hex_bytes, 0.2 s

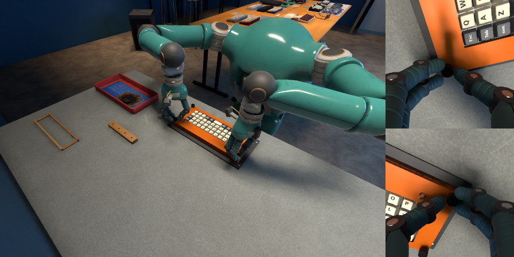R -58 454 536, -1 100 0, -98 -1 18, 11, tips 0 -14 145, 12 14 147, -12 15 146. L 153 454 365, 0 100 0, 84 0 54, 11, tips 0 14 145, 12 -14 146, -12 -15 147. Base. Camera 501, 1 69 72, 100 -1 0

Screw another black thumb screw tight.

7EF7FE8007E57F924FE368007EF8008008008008008008008197FC7FB8047FA26AE58800800800800800800800800800800800800
